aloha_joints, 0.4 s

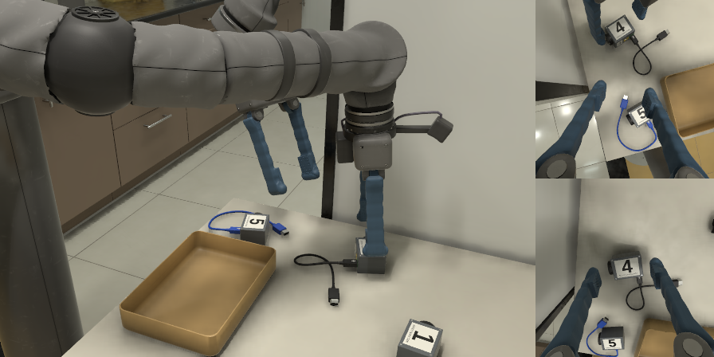R joints 79 -9 -90 50 -131 95 9, 611 122 61, 9 4 -100, 36 -93 -1, 78. L joints 109 43 -129 130 -141 62 -119, 476 146 105, 40 -16 -90, -37 -93 0, 58. Camera 755 -544 476, -38 81 -45, 91 42 -1
[1.903, 0.750, -2.247, 2.277, -2.466, 1.081, -2.069, 0.47, 1.382, -0.150, -1.578, 0.865, -2.279, 1.654, 0.164, 0.63]

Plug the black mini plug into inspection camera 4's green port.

[1.903, 0.750, -2.247, 2.277, -2.466, 1.081, -2.069, 0.47, 1.450, -0.099, -1.545, 0.974, -2.287, 1.751, 0.166, 0.63]
